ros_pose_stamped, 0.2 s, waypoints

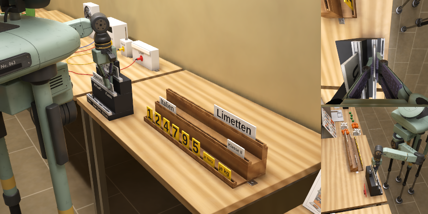R 609 122 941, 4 -2 -100, -92 40 -5, 3. Base. Camera -468 -918 1523, 73 53 -43, 57 -82 -4
pose: {position: {x: 0.6095, y: 0.1218, z: 0.9415}, orientation: {x: -0.548, y: 0.836, z: -0.021, w: 0.009}}
gripper: {position: 0.0029}
base: {forward: 0.0000, left: 0.0000, turn_left: 0.000}

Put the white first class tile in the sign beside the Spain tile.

pose: {position: {x: 0.6095, y: 0.1218, z: 0.9375}, orientation: {x: -0.548, y: 0.836, z: -0.021, w: 0.010}}
gripper: {position: 0.0000}
base: {forward: -0.0002, left: 0.0000, turn_left: 0.000}
